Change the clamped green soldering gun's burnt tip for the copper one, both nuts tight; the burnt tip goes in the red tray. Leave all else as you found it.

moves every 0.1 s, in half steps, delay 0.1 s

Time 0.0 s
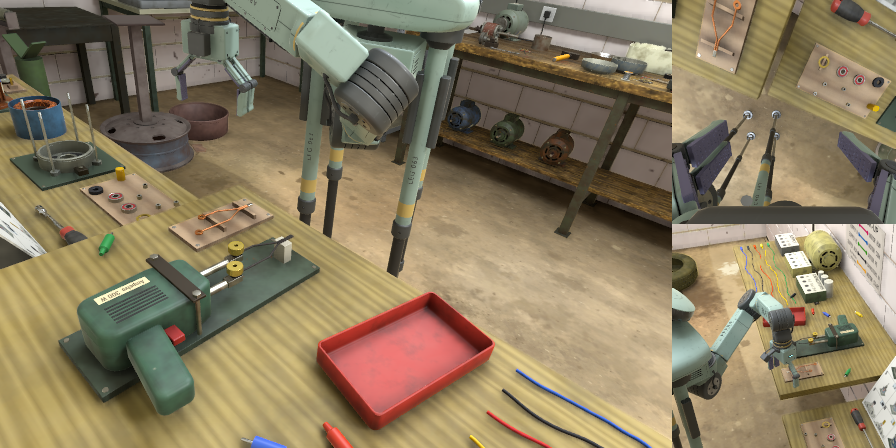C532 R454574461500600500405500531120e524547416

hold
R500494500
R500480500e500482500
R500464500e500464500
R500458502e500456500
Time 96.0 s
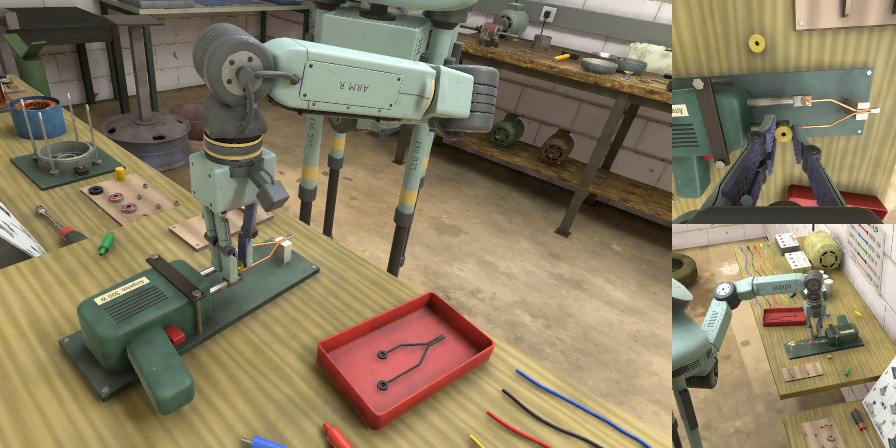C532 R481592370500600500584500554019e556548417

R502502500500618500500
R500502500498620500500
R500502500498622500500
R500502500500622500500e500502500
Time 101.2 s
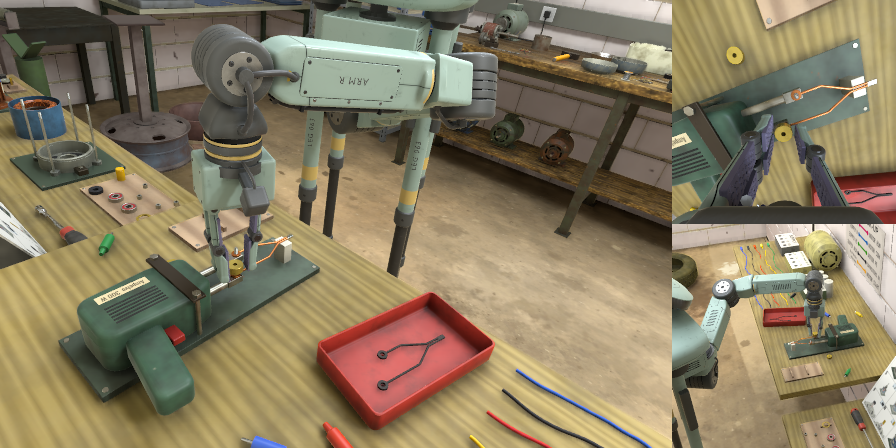C532 R481592370500600500576500565026e556543419

R500500500500382500500e502502500
R500500500500380500500e500502498
R500502500500390502500
R500500500500404500500
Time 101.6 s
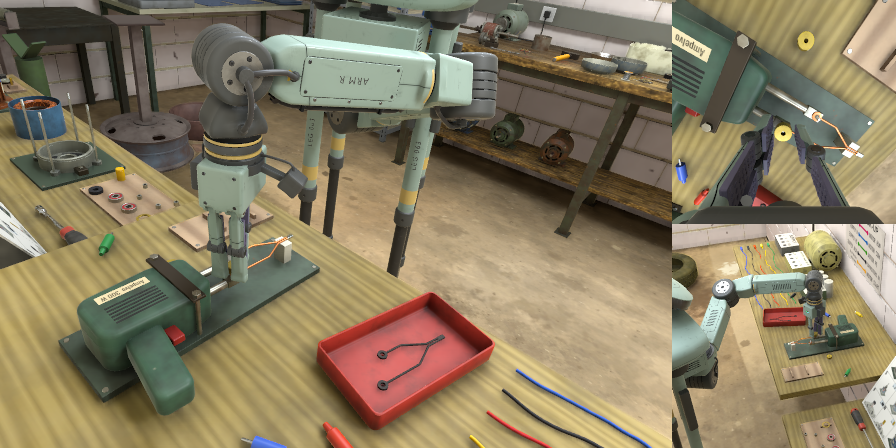C532 R481592370500600500499500600026e556542420

R500498500500432500486
R498500500500462500500
R500500500500502500500
R500500500500548500500
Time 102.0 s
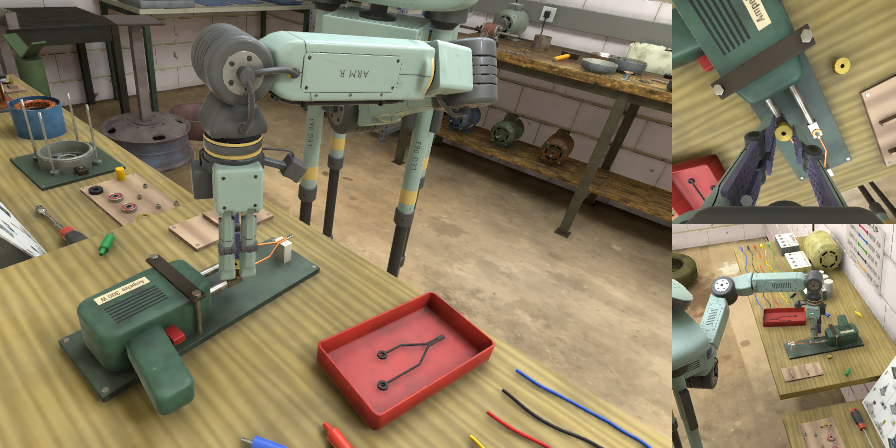C532 R481592370500600500470500595020e555539421

R500500500500584500500
R500500500500604500500e505534486
R500500500500614500500
R500500500500616500500
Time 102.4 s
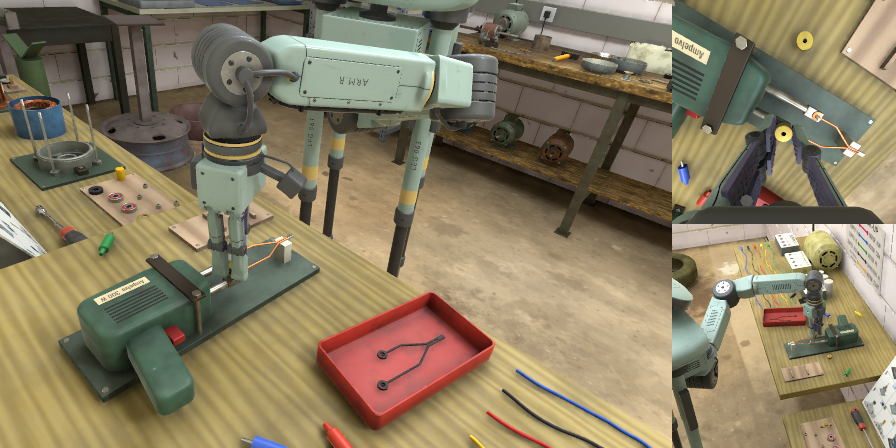C532 R481592370500600500541500591019e556545418

R500500500500620500500
R500500500500618500500
R500500500500618500500
R500500500500618500500
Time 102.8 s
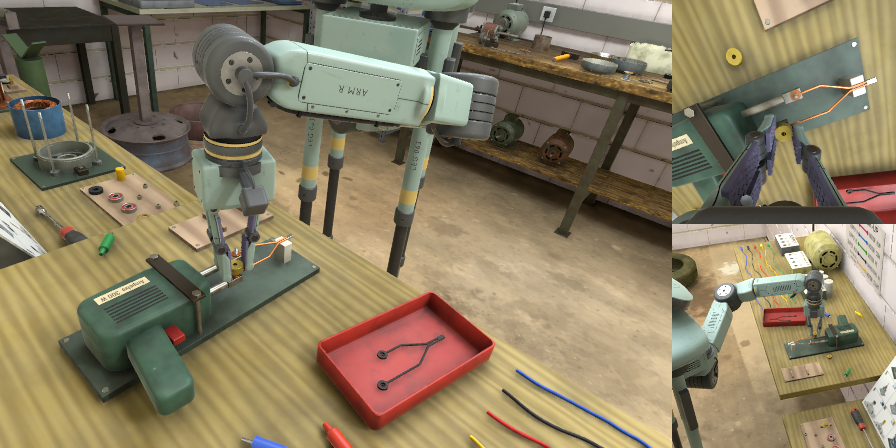C532 R481592370500600500597500524019e556551416

R500500500500616500500
R500500500500618500500e500502500
R500500500500618500500
R500500500500620500500
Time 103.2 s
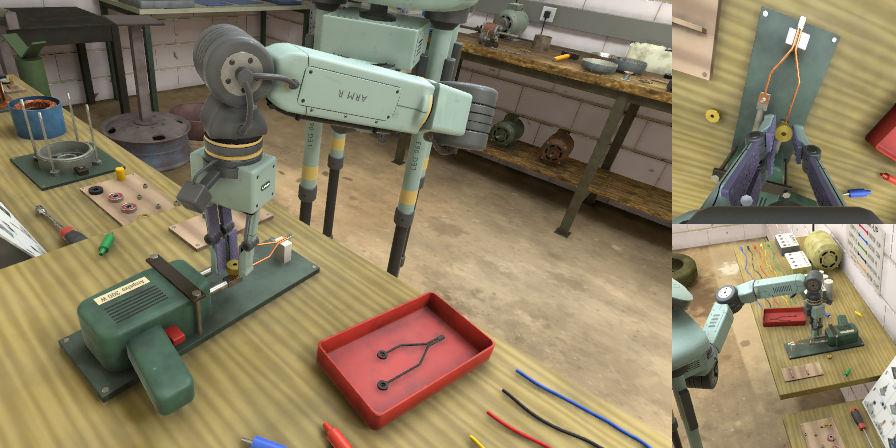C532 R481593370500600500580500440019e556553415

R500500500500618500500e500494502
R500500500500620500500
R500500500500620500500
R500500500500618500500e500500500
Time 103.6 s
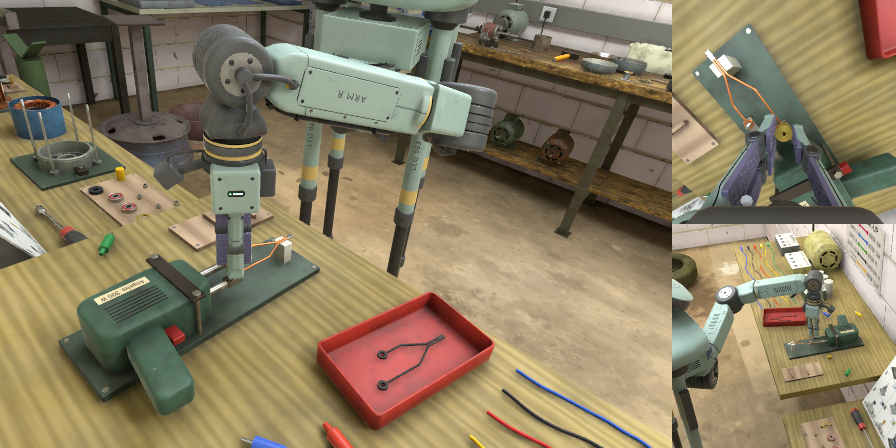C532 R481593369500600500503500400019e556554415

R500500500498618500500e502484506
R500500500498616500500
R500500500500618500500
R500500500500622500500e500494502
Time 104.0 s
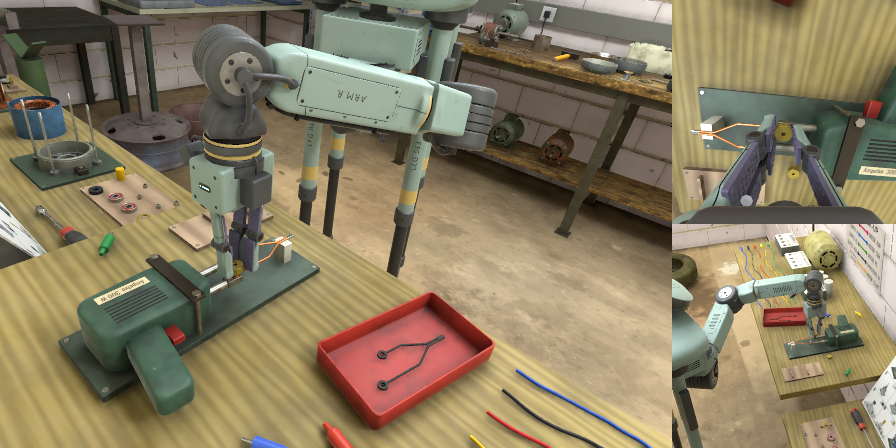C532 R481593370500600500424500435019e556554415

R500500500500618500500
R500500500500618500500
R500500500500618500500e502498502
R500500500498618500500e502488504
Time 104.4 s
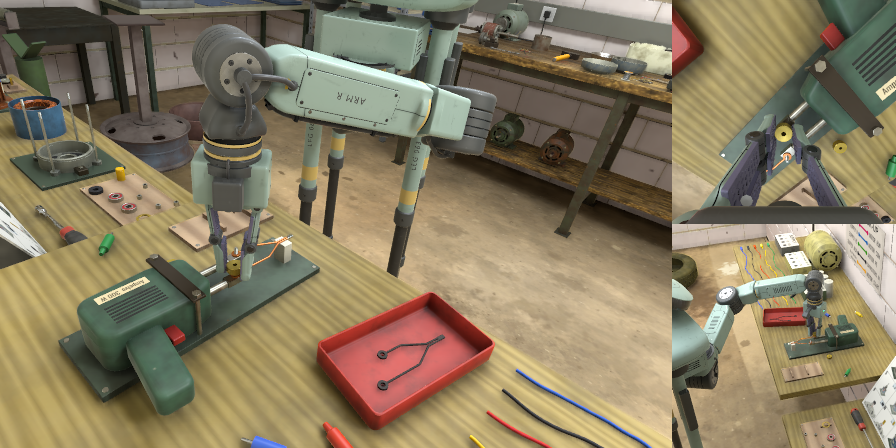C532 R481593370500600500402500519019e556553415

R500500500498610500500
R500500500500596500500
R500500500500570500500
R500500500500540500500
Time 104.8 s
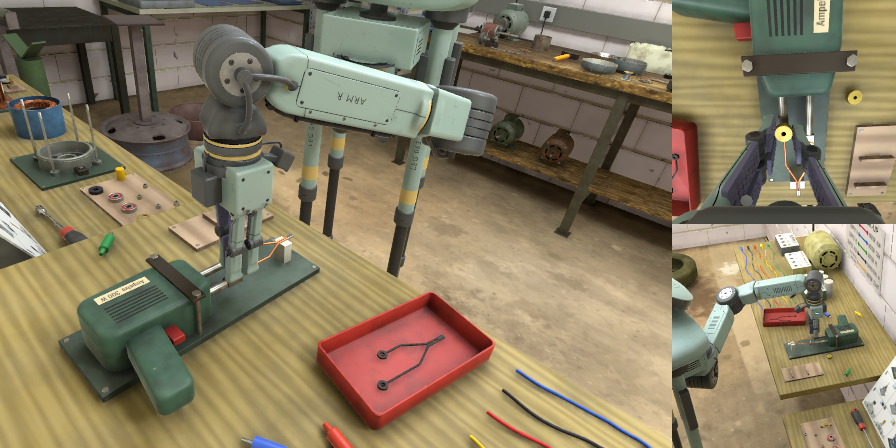C532 R481593370500600500437500578019e556555415

R500500500500516500510
R500500500500504500507
hold
hold
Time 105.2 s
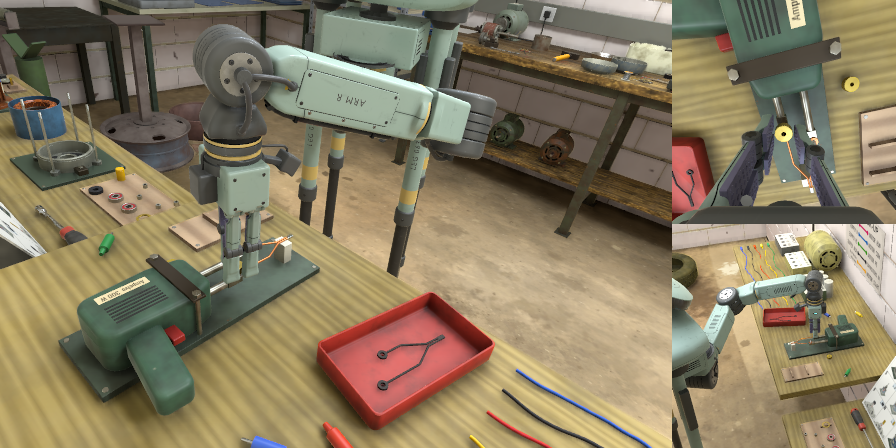C532 R481593370500600500443500582026e556555415

hold
hold
R500500500500466500500
R500500500500428500500
R500500500500404500500
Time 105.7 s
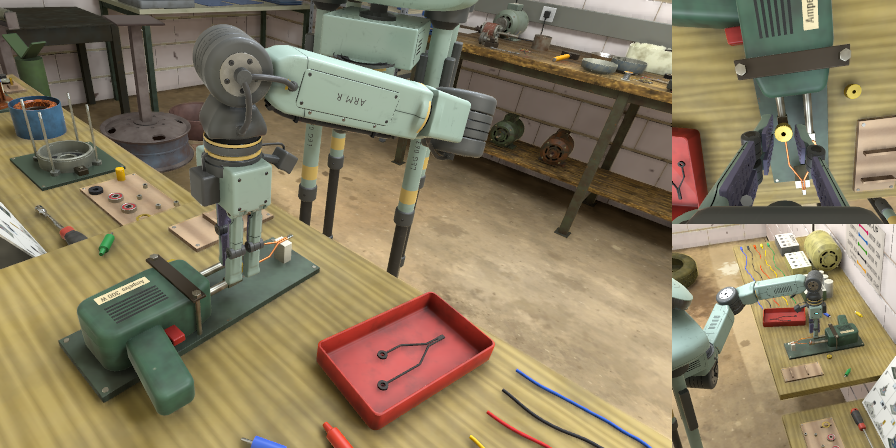C532 R481593370500600500423500564026e556554415

R500500500500390500500
R500500500500382500500
R500500500500380500500
R500500500500382500500
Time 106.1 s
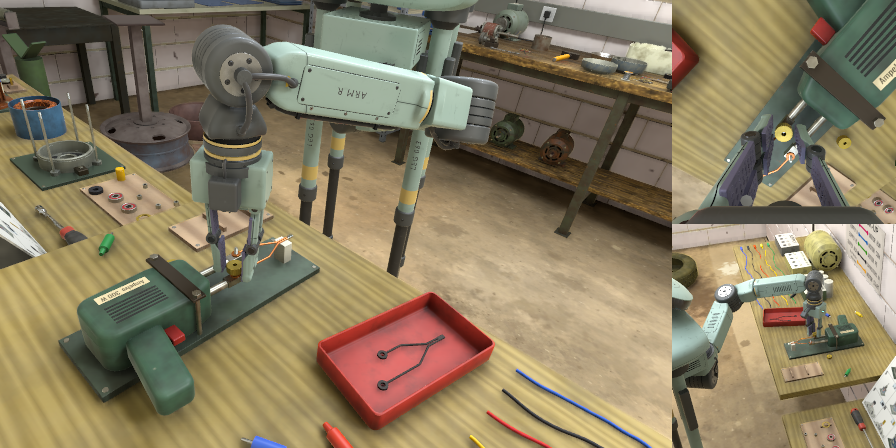C532 R481593370500600500401500483026e556549417

R500500498500384500500
R500500498500382500500e499468514
R500500500500384502500
R500498500500380500500e500492504
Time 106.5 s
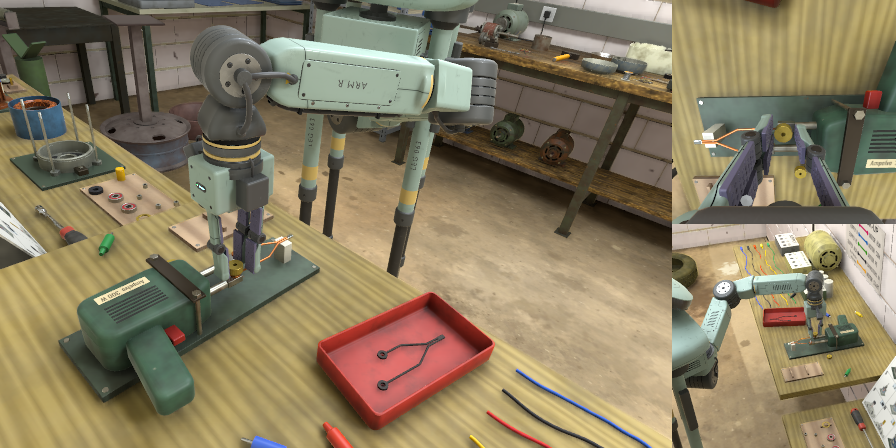C532 R481593369500600500450500413026e556543419

R502498500500380500500
R500502500500382500500e502506498
R500500502500382500500e502506498
R500500500500384500500
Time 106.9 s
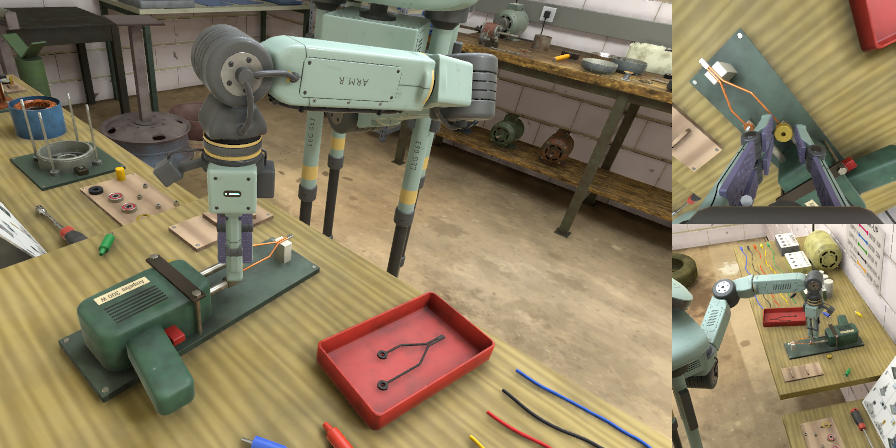C532 R481593370500600500536500407026e556544419

R502500500500380500500e502500502
R502500500500384500500
R500502500500382500500e502508498
R500498500500382500500
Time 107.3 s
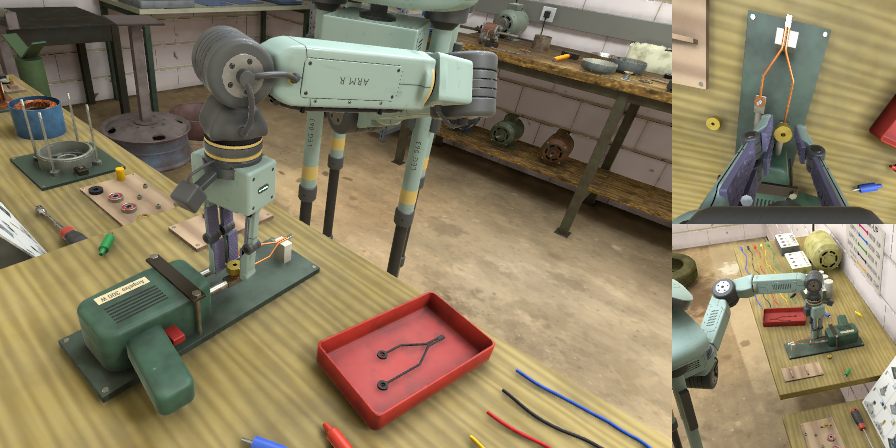C532 R481593369500600500595500470026e556543419

R500500502500380500500e502504498
R500498500500378500500e502506498
R500502500500382500500
R500500500500384500500e500500500
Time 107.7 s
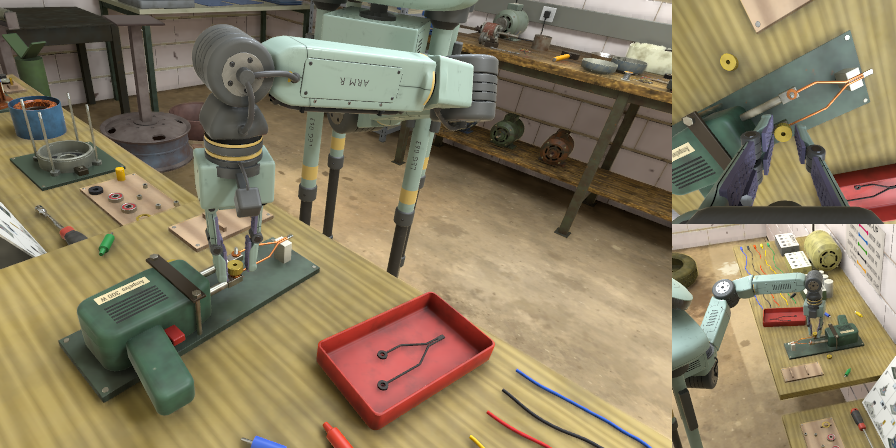C532 R481593370500600500582500557026e556543419

R500498502500384500500
R500502500500380500500e500498502
R500500500500382500500e500504498
R498500500500396500500
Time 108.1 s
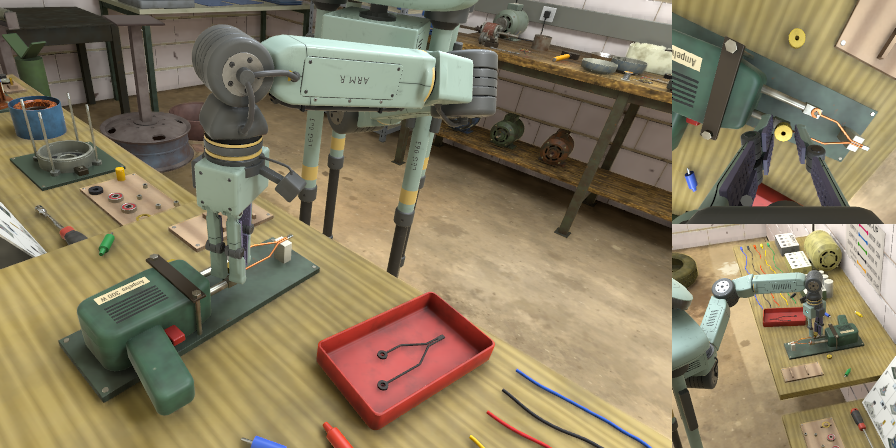C532 R481593370500600500508500600026e556543419

R500500500500416500486
R500500500500448500500
hold
R500500500500526500500
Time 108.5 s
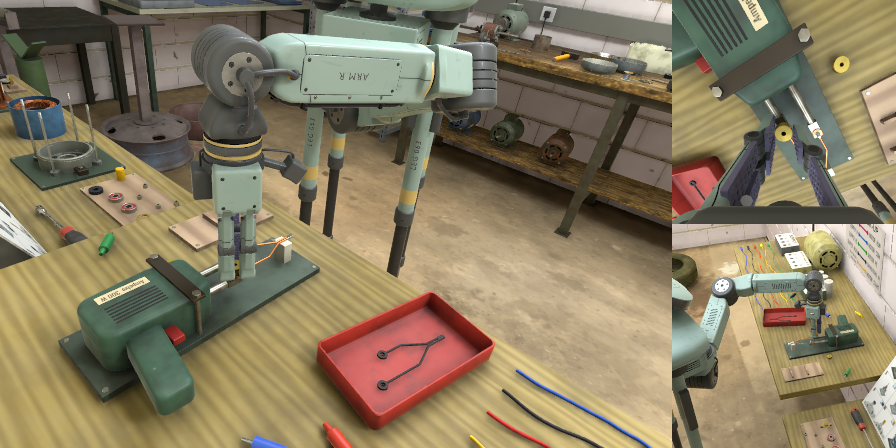C532 R481593370500600500467500594020e555540420

R500500500500568500500
R500500500500596500500
R500500500500610500500e505534488
R500500500500616500500
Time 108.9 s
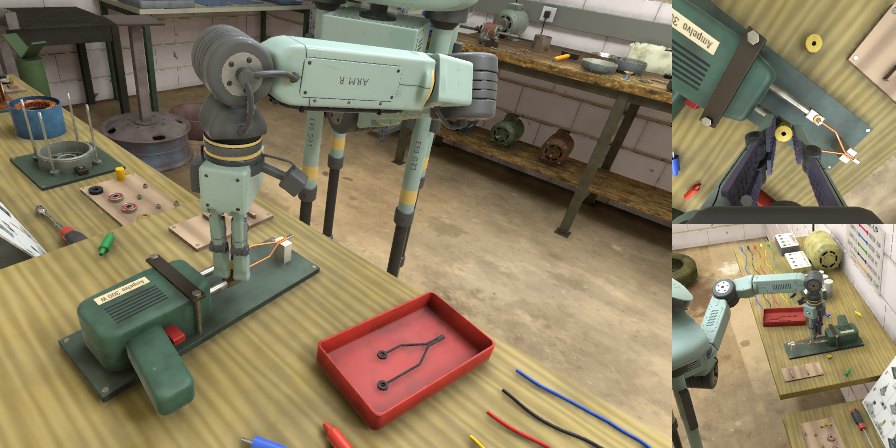C532 R481593370500600500531500595020e556545418

R500500500500618500500
R500500500500620500500
R500500500500620500500
R500500500500618500500
